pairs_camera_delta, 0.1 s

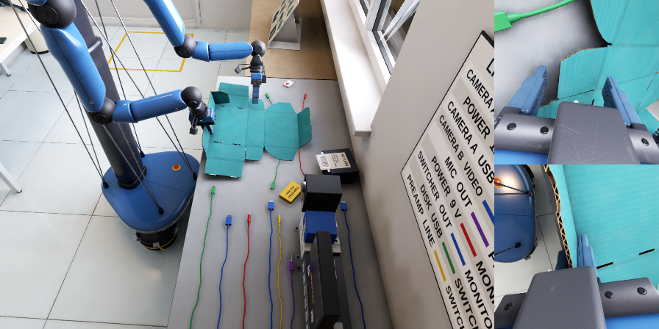R -159 -143 1357, 18 45 87, 98 -6 -17, 7. L 40 -304 1512, -3 95 32, -3 32 -95, 79. Base. Camera 1720, 1 -66 -75

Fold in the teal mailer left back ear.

R: position x=+0 y=+5 z=+5 rotation rx=-0.2 ry=-0.8 rz=+0.8 grip=-7 | L: position x=-1 y=+15 z=-6 rotation rx=-0.3 ry=+0.2 rz=-0.2 | base forward=+0 left=+0 turn_left=+0.0
